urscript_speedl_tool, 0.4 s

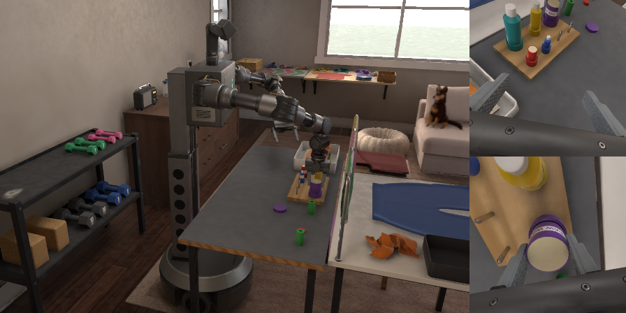R 392 821 1754, 0 100 0, 95 0 -32, 53. L 290 727 2103, 19 63 -75, -97 0 -24, 107. Base. Camera 906, 0 36 93, 100 -1 0

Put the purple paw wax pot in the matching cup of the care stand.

speedl(in_tool([0.000, 0.000, 0.017, 0.00, 0.00, 0.00]), a=5) # right
rq_move(145) # right
speedl(in_tool([0.000, 0.000, 0.000, 0.00, 0.00, 0.00]), a=5) # left
rq_move(6) # left
set_base([0.000, 0.000, 0.000])
